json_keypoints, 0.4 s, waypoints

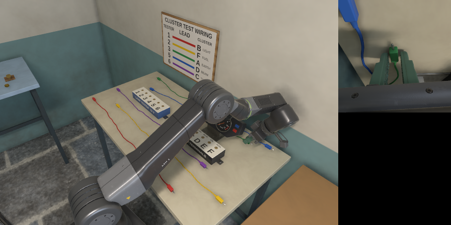R 733 -140 18, 1 50 -87, -100 4 1, 18. Base. Camera -34 -382 761, 57 54 -62, 68 -74 -2
{"arm": {"points": [730.9, -200.2, 122.0, 751.6, -140.8, 18.1, 713.5, -139.4, 18.3]}, "base": [0.0, 0.0, 0.000]}

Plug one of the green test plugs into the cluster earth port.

{"arm": {"points": [731.0, -199.7, 122.3, 750.4, -140.3, 18.3, 715.3, -139.1, 18.4]}, "base": [0.0, 0.2, 0.000]}
